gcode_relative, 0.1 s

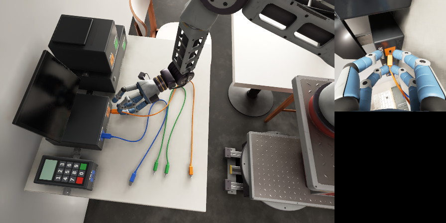R 887 -10 48, 80 56 -21, -27 2 -96, 20, tips 18 -23 146, 18 13 147, -18 7 146, -18 -9 147. Camera 712 311 759, 1 -41 -91, -99 -11 4

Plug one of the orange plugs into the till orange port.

G91 G1 X1.7 Y-0.3 Z-0.1
